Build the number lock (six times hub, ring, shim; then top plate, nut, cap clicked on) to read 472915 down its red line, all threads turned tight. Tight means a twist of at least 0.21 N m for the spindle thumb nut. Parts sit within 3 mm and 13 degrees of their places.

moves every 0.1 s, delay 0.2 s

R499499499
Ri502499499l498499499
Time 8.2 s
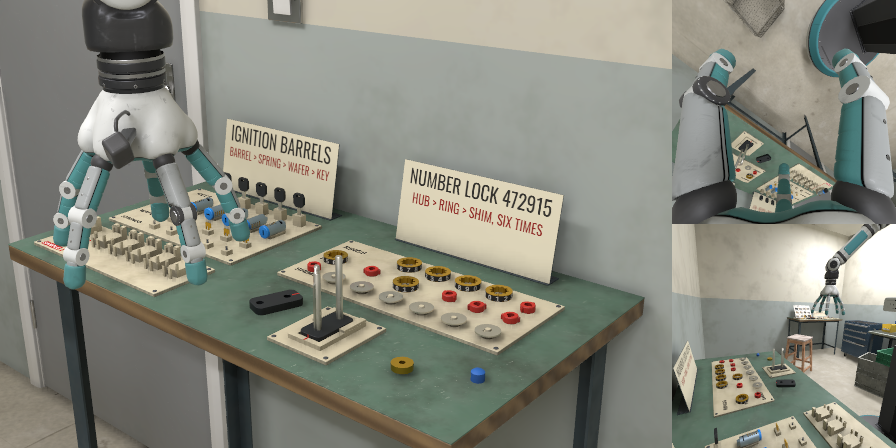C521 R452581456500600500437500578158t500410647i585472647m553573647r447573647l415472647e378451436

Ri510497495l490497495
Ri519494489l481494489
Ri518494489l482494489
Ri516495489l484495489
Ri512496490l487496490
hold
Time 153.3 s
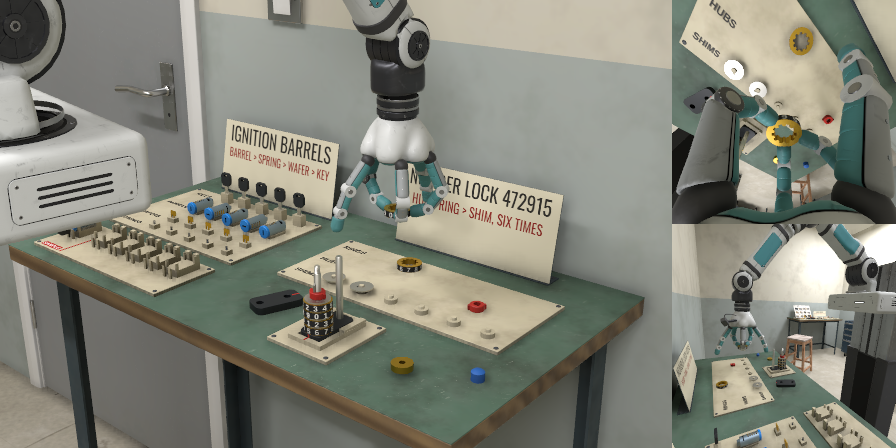C521 R517615568501600500568500427034t500476632i590470645m515520632r485520632l411471645e466478519

R490498486500483500500
R489499486500483500500
R489499486500482500500
R490499486500482500500
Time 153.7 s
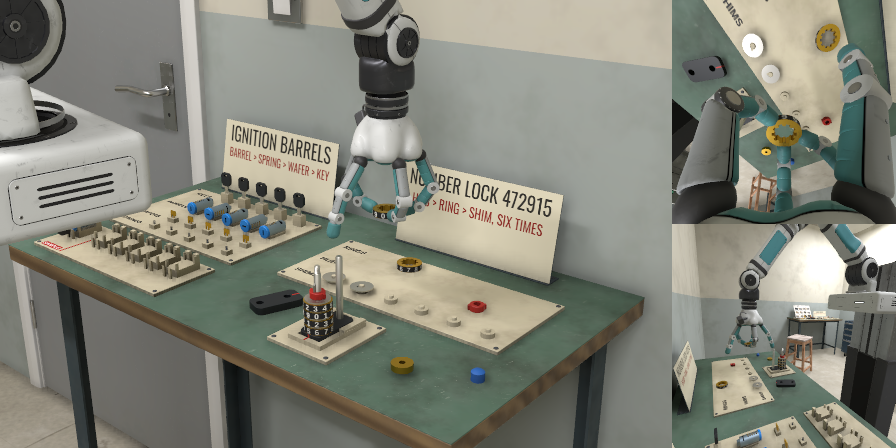C521 R513615563500600500583500445034t500476632i590470645m515520632r485520632l411471645e465475517

R490499486500483500500
R490499487500483500500
R490499486500482500500
R490499486500482500500
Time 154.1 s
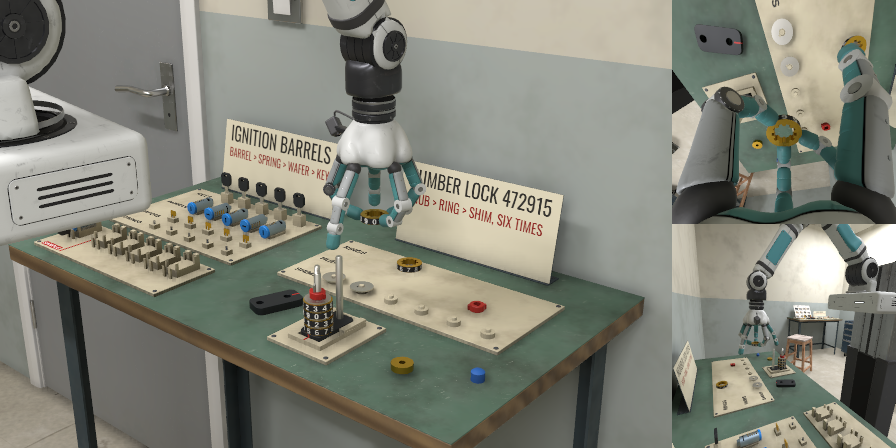C521 R508615558500600500595500469033t500476632i590470645m515520632r485520632l411471645e463472515

R490499486500483500500
R489499486500483501500
R489499486500483501500
R490499486500482500500
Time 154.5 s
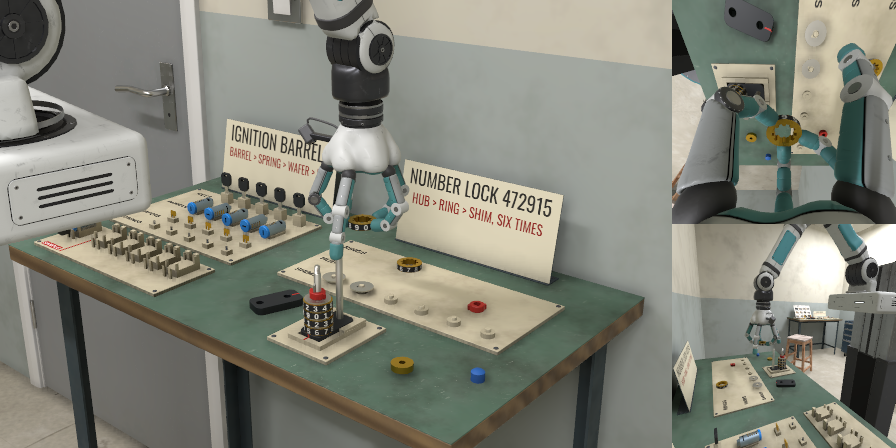C521 R504615552500600500600500496033t500476632i590470645m515520632r485520632l411471645e462469513

R490499486500482500500
R490499486500483500500
R489499486500483500500
R489499486500482500500
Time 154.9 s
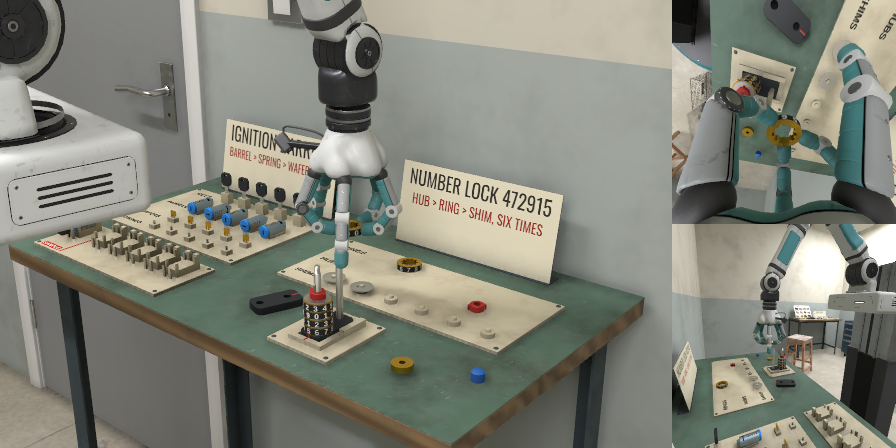C521 R499615547500600500597500523033t500476632i590470645m515520632r485520632l411471645e460466510

R490499486500482500500
R490499486500483500500
R490499486500483500500
R490499487500483500500
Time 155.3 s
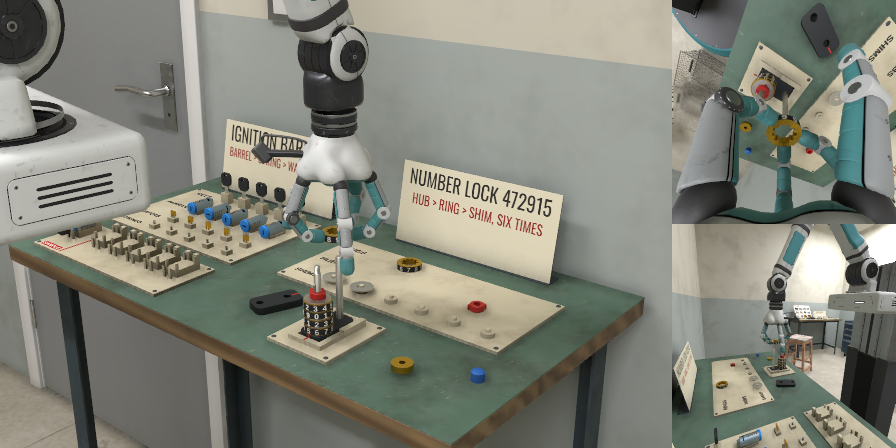C521 R495615541500600500588500548033t500476632i590470645m515520632r485520632l411471645e458463508

R491499488500484500500
R492500489499487500500
R494499491500490500500
R496499494500493500500
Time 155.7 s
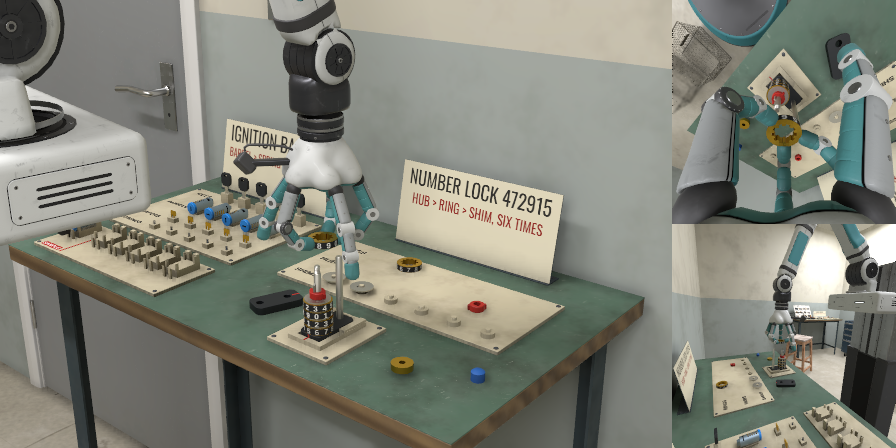C521 R491615536500600500573500568033t500476632i590470645m515520632r485520632l411471645e457461506

R497499495500496500500
R498499497500498500500
hold
hold
